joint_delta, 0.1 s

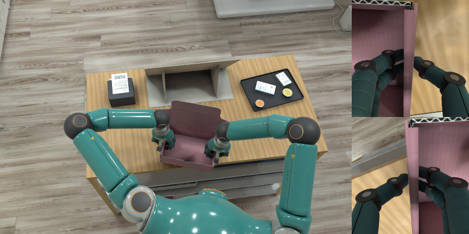R joints 141 31 -122 110 119 -41 -8, 393 8 889, 1 5 -100, -1 100 5, 4, tips 0 -9 144, 12 12 146, -12 12 146. L joints 109 82 -97 127 95 -68 -24, 392 232 889, -1 -4 -100, 0 100 -4, 4, tips 0 10 145, 12 -11 146, -12 -11 146. Torso joints 440. Base. Camera -153 77 2203, 46 9 -88, 21 -98 1

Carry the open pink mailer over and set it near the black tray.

R500500500500500500500496t500518490i500484493m500485493 L500500500500500500500496t500481489i500517493m500516493 B513479516
